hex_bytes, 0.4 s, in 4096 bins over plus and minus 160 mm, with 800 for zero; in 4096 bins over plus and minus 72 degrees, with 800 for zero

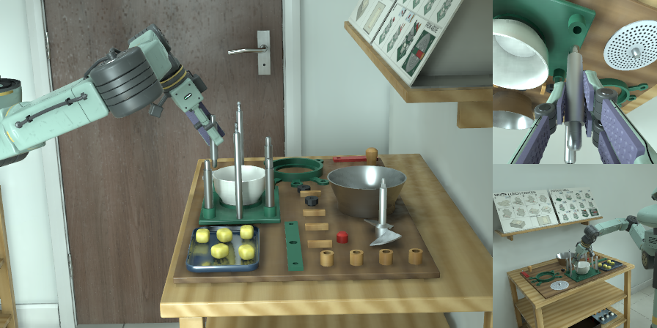R -84 438 1678, 51 85 15, -29 0 96, 17. Base. Camera 589, -1 29 96, 100 3 0

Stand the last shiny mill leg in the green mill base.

86382487A8097FD7FAFF2800800800
